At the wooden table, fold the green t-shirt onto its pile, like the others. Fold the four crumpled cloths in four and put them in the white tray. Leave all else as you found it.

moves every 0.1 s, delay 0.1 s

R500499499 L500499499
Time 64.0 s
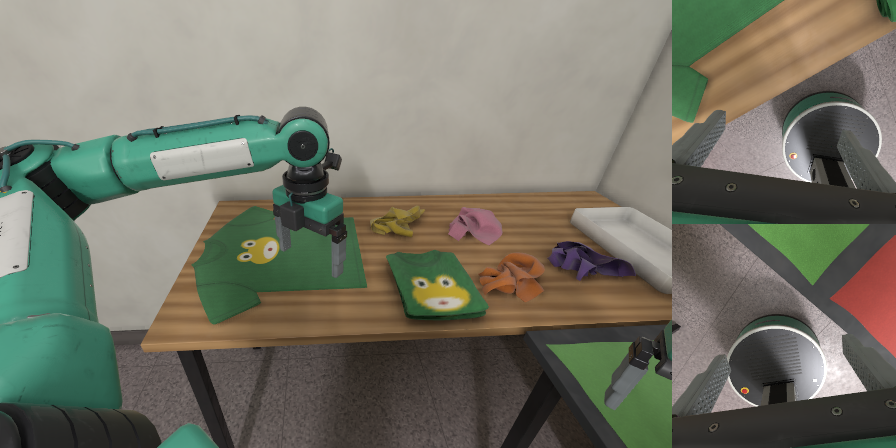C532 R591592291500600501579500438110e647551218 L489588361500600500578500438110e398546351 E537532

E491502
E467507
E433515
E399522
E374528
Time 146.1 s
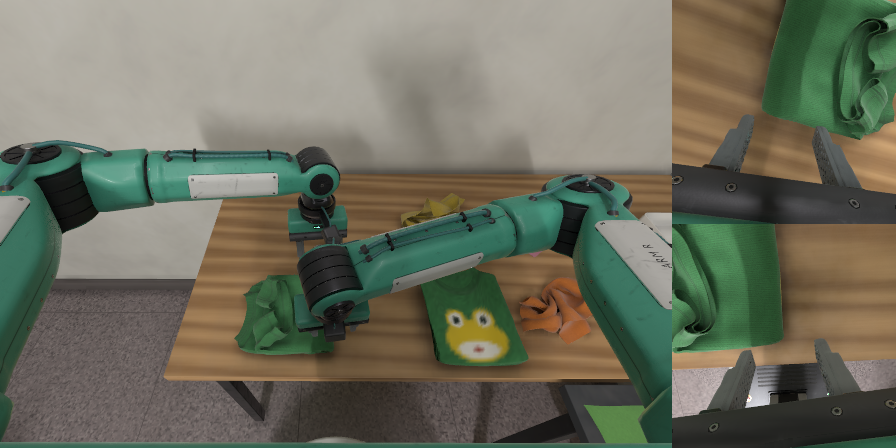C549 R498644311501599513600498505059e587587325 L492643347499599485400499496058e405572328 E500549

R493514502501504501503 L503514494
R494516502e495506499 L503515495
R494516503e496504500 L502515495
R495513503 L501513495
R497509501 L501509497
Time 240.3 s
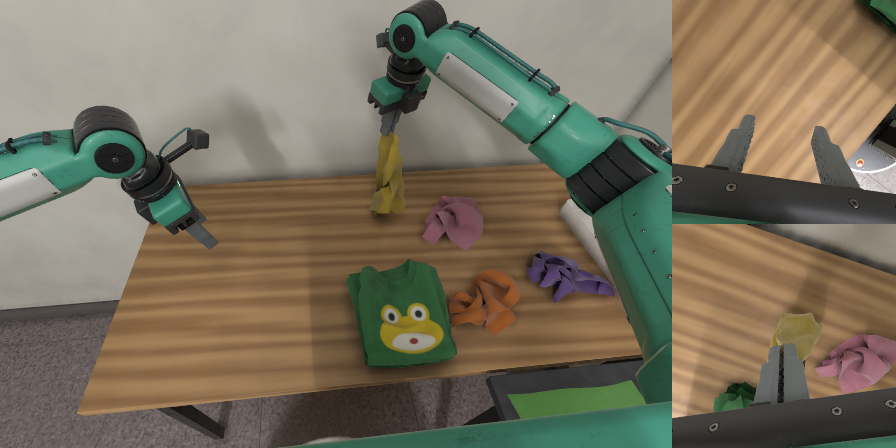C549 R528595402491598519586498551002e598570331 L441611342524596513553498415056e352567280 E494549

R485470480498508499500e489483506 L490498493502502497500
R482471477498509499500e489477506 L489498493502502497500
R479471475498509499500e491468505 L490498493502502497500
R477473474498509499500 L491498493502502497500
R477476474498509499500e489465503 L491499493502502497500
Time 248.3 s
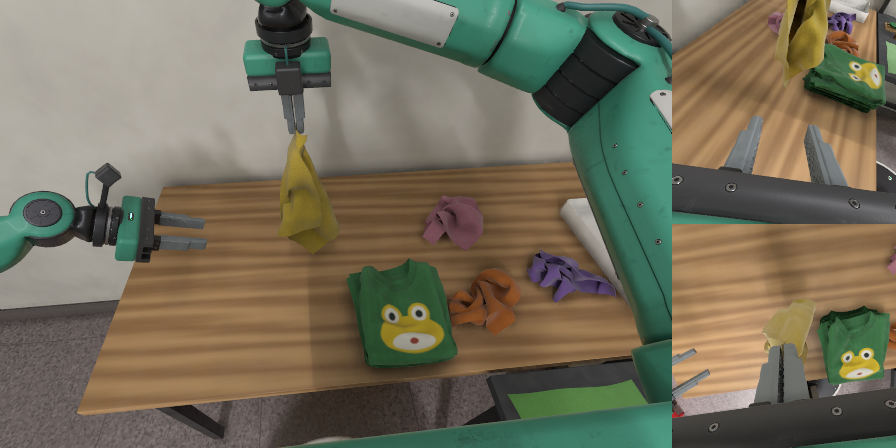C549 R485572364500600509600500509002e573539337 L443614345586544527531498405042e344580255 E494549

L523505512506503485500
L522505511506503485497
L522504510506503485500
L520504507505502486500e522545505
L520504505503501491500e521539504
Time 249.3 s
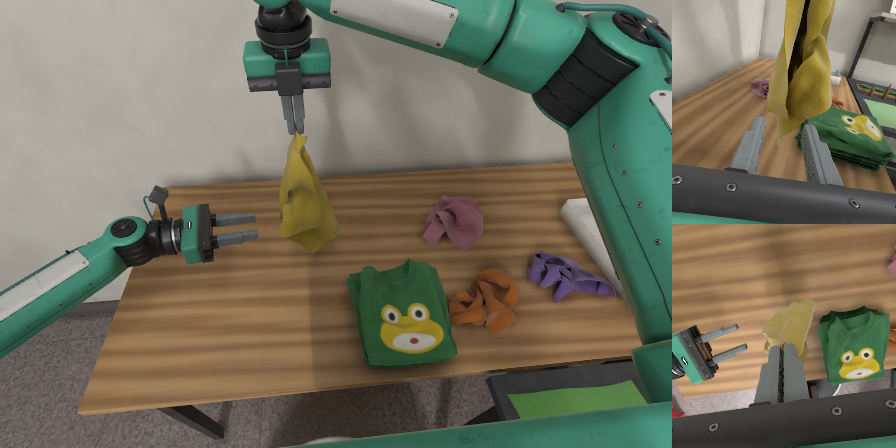C549 R485572364500600509600500509002e573539337 L463619354596510525525500403036e359609263 E494549

L506500500
L503499500500500500497
L501499499
hold
hold
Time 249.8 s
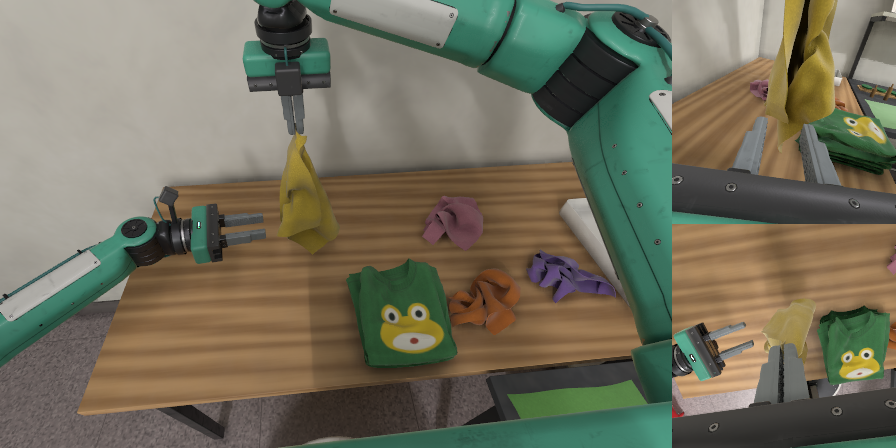C549 R485572364500600509600500509002e573539337 L465620355596510525525500403033e360609264 E494549

hold
L503500499500496501500
L506500500500492501500
L509500499500490500500
L510500500500490500500
L510501500500490500500
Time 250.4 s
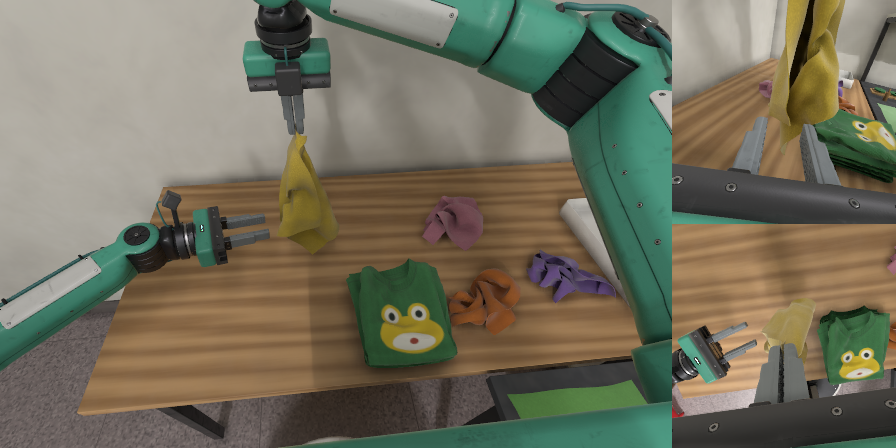C549 R485572364500600509600500509002e573539337 L467620355593510536536500407033e359609262 E494549

L510501500500491500500
L510501500
L510500502500498500500
L510499503
L510500503
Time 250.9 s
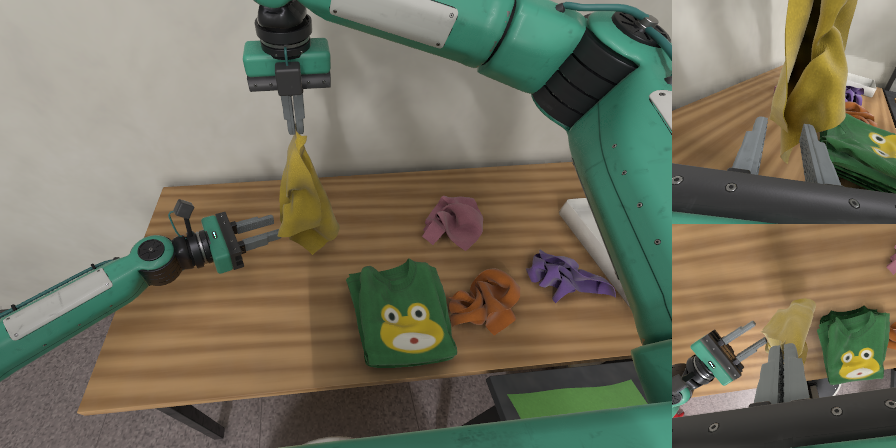C549 R485572364500600509600500509002e573539337 L472621356589510545545500411033e360609264 E494549

L509500504
L508500504
L506500503e503498509
L505500501e502498507
hold
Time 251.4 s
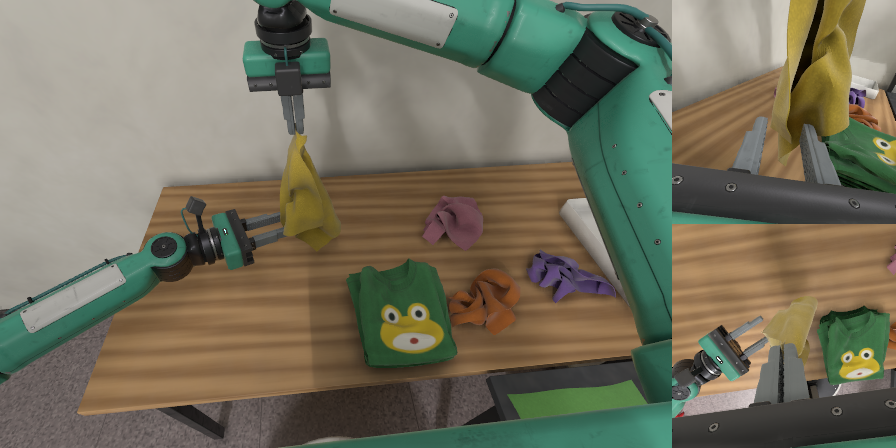C549 R485572364500600509600500509002e573539337 L476622358589510545545499411033e361609268 E494549

hold
hold
hold
hold
hold
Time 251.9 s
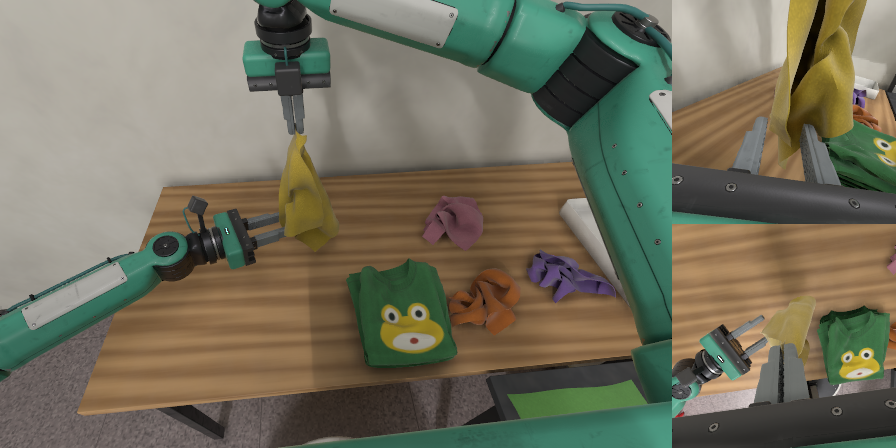C549 R485572364500600509600500509002e573539337 L476621358589510545545499411033e361609268 E494549

L501499499500500500487
hold
hold
hold
L501499499500500501489
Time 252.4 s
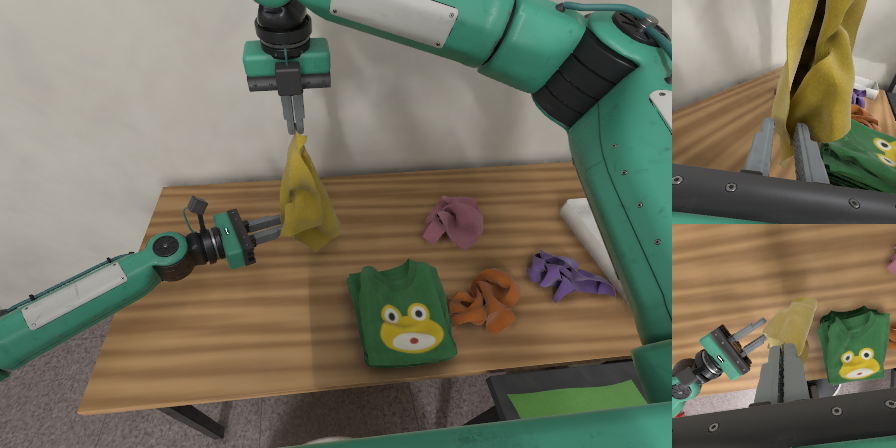C549 R485572364500600509600500509002e573539337 L476621358589510545545499411020e361609268 E494549

hold
L501499500501500500500
hold
L501499499
hold
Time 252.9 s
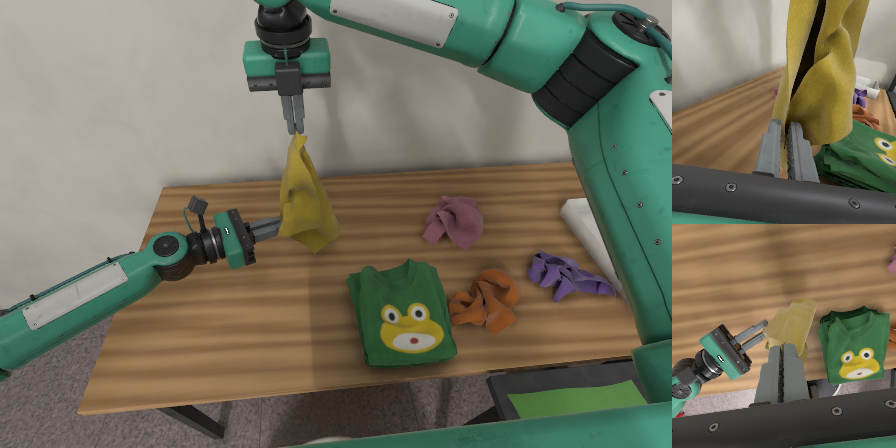C549 R485572364500600509600500509002e573539337 L476622358589510545545500411007e361609268 E494549

L501499499500500500495
L501499499
hold
hold
hold
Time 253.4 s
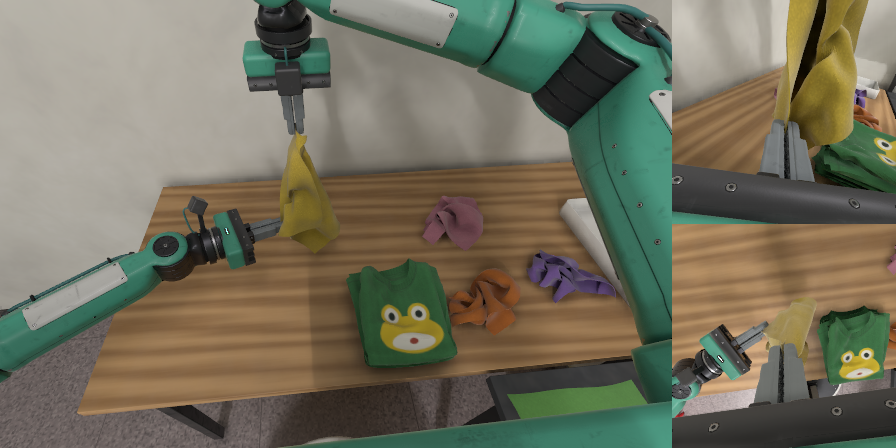C549 R485572364500600509600500509002e573539337 L476621358589510545545500411002e361609268 E494549

hold
hold
hold
hold
L499498499498501505500
R502500499 L497498499496503509500
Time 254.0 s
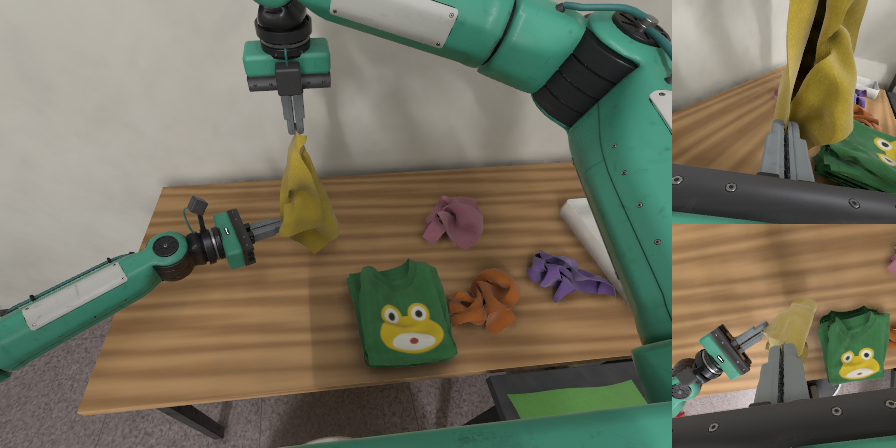C549 R485572364500600509600500509002e573539337 L476622358589510545545500411002e360607269 E494549

R502502499 L492497500496503510500
R503503499 L488498500495503510500
R502503499 L485497500495503511500
R502504499 L483495500496504511500
R503505499 L481495500496504511500
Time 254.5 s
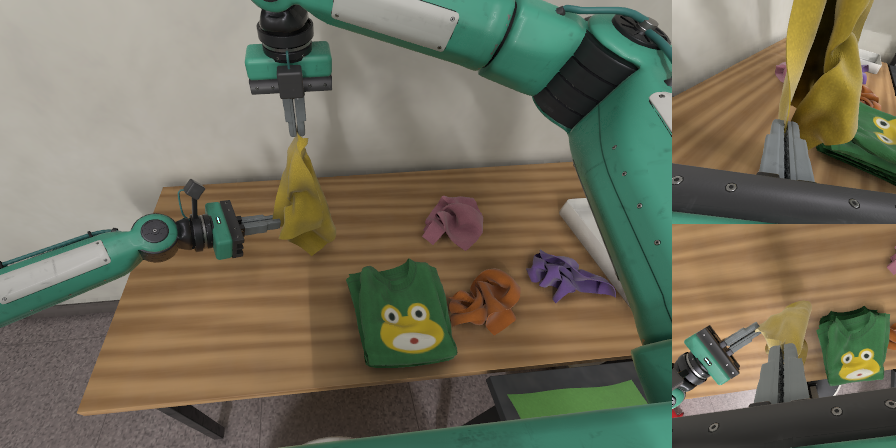C549 R485574364500600509600500509002e573540337 L470621358587530538540501408002e354587275 E494549

R503505499 L480495500495503511500
R503506499 L480495500495503510500e494474503
R502506499 L480495500495503510500
R502506499 L481494500496503511500
R502505499 L483494499496504511500
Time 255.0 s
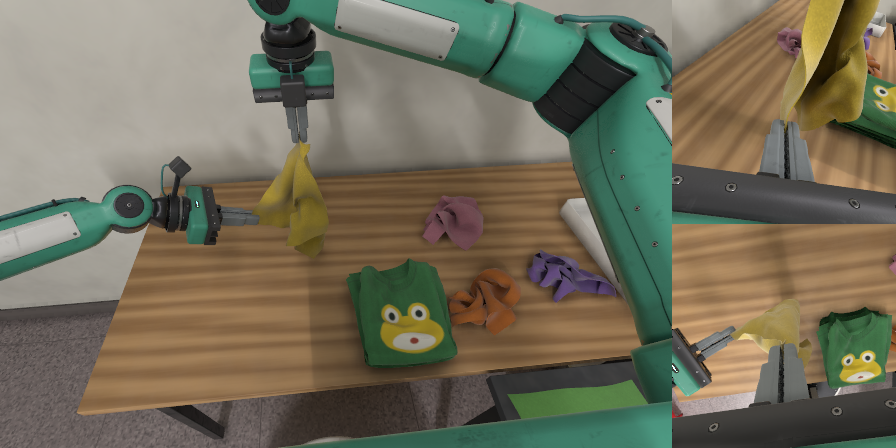C549 R486577364500600509600500509002e574542337 L459618359582549531535500406002e351573276 E494549

R502505498 L485493499496504511500
R502505499 L486492499496504513500
R501506499 L486490500496504514500
R501506499 L485489500496504513500
R500506498 L485488499496504513500
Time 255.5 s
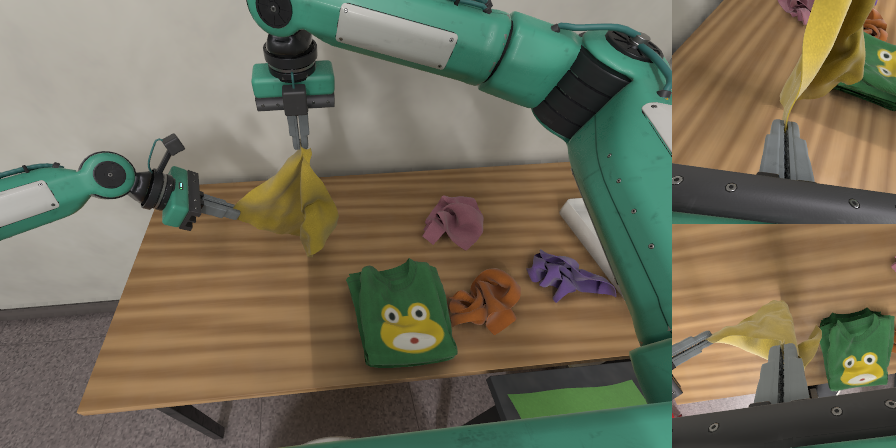C549 R486580364500600509600500509002e575544337 L451615359571568521528501404002e351565278 E494549

R500507498 L485487499497504513500
R500507499 L486486499497504514500e505481510
R501507499 L486485499497504514500e506481512
R500506499e499503500 L487485500496504514500e507481512
R500506499e500503500 L488485499496504513500
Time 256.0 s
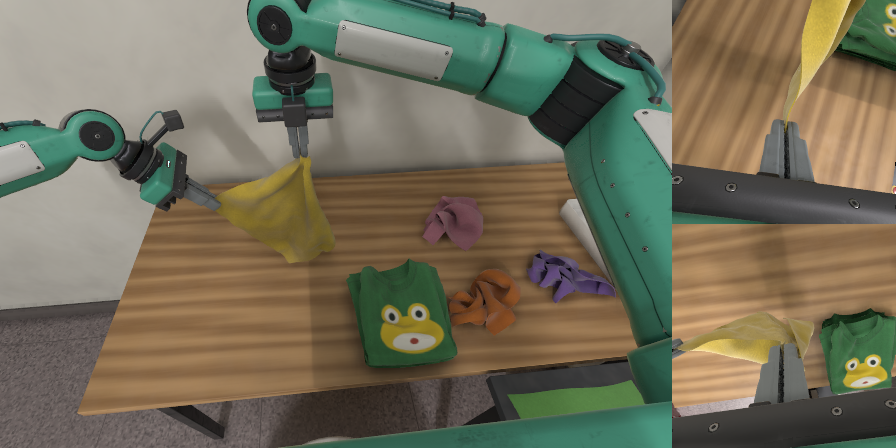C549 R485585364500600509600500509002e575546338 L442609359554584513521501402002e353555282 E494549

R500505499 L490485499497504513500
R500504498 L491485499497504513500
R499505498 L493485499498503514500
R499505499 L493483500500502514500
R499505499 L493482499501502514500
